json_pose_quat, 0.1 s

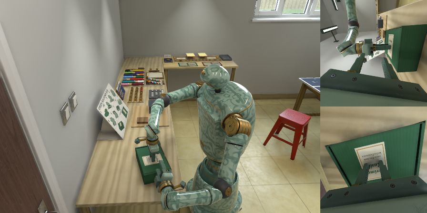R 517 99 90, 1 -2 -100, 8 -100 2, 30. L 506 245 160, 1 -100 -1, 29 1 -96, 50. Base. Camera 680 1026 990, -19 -84 -50, -98 22 0
{"right": {"position": [0.517, 0.099, 0.090], "rotation": [0.009, 0.999, 0.039, 0.005], "gripper": 0.030}, "left": {"position": [0.506, 0.245, 0.160], "rotation": [0.107, 0.101, 0.702, -0.697], "gripper": 0.050}, "base": [0.000, 0.000, 0.000]}

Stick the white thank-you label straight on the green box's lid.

{"right": {"position": [0.516, 0.099, 0.082], "rotation": [0.009, 0.999, 0.039, 0.003]}, "left": {"position": [0.506, 0.245, 0.161]}}
